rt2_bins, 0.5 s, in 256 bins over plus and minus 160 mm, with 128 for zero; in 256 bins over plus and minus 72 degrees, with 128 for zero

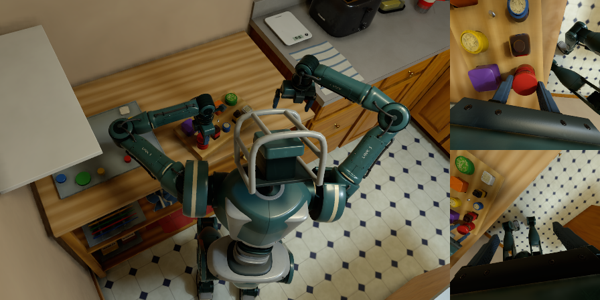R 386 -123 291, 1 0 -100, 0 -100 0, 110. L 365 191 93, 0 -1 -100, -92 -39 0, 49. Base. Camera -431 215 1299, 52 -8 -85, 0 -100 10

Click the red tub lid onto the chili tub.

0 128 128 128 128 128 128 0 128 127 108 128 128 128 165 128 128 128
